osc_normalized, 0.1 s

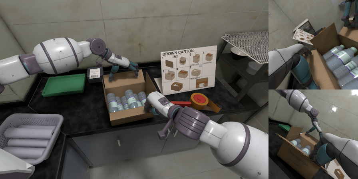R 536 97 181, 26 34 -90, 63 64 43, 0, tips 17 61 149, 32 58 154, 5 68 155. L 719 308 173, 6 -3 -100, -57 82 -6, 119, tips 24 25 145, 30 -140 147, 6 -144 145. Base. Head 20 46. Camera 155 28 701, 65 24 -72, 35 -94 0

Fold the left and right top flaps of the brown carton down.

[0.000, 0.000, 0.000, 0.000, 0.000, 0.000, 1.00, -0.002, -0.008, 0.001, 0.003, 0.007, 0.003, -0.002, 0.008, 0.002, 0.000, 0.000, 0.000, 0.000, 0.000, 0.000, -1.00, 0.000, 0.000, 0.000, 0.000, -0.008, -0.002, 0.000, 0.000, 0.000, 0.000, 0.000, 0.000, 0.000, 0.000]
